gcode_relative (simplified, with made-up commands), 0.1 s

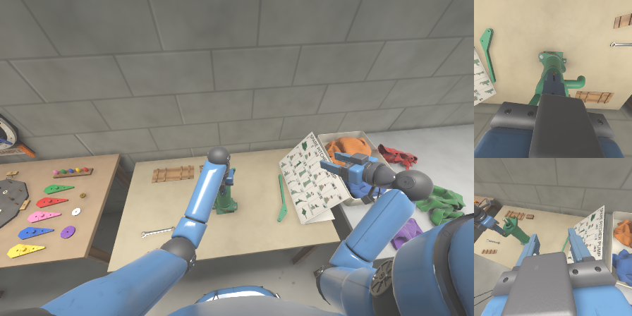R 476 -376 509, 79 36 -50, 42 -91 0, 60. L 529 5 293, 0 0 -100, 12 99 0, 3. Base. Camera 108 -9 1024, 63 -7 -78, -11 -99 0

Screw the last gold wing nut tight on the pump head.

T1 G91 G1 X0.0 Y0.0 Z0.0 A0.0 B0.0 C0.0 S59.0
T2 G91 G1 X0.0 Y0.0 Z0.0 A0.0 B0.0 C-0.4 S3.7
